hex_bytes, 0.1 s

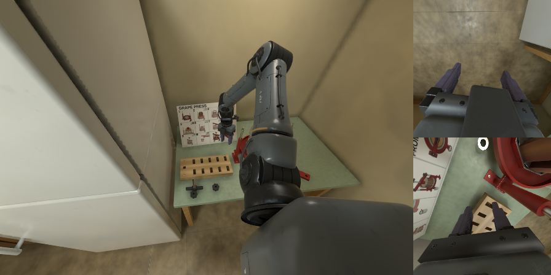R 126 649 597, 8 98 -16, 78 -16 -60, 45. L -202 759 -225, 0 100 0, 8 0 100, 94. Base. Head -85 46. Camera 1531, 0 72 69, 100 0 0

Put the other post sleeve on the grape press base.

83E7E68157E18118EE85E800800800800800800000800800800800800
